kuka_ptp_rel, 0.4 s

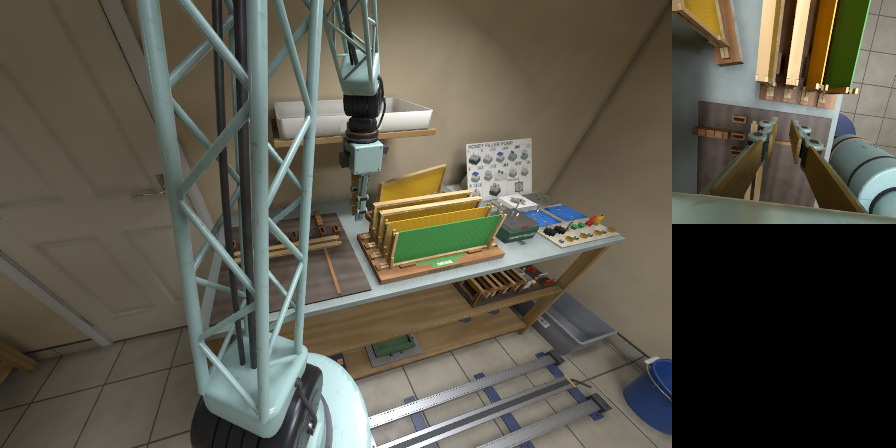R joints 124 12 122 -1 45 58, -287 -460 205, -2 0 -100, 2 100 0, 24. Torso joints 35. Base. Head -106 37. Camera -44 126 629, -22 -77 -60, -96 27 0

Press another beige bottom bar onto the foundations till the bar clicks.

PTP_REL {A1 -8.92, A2 -0.51, A3 6.23, A4 -0.21, A5 -5.61, A6 9.12}
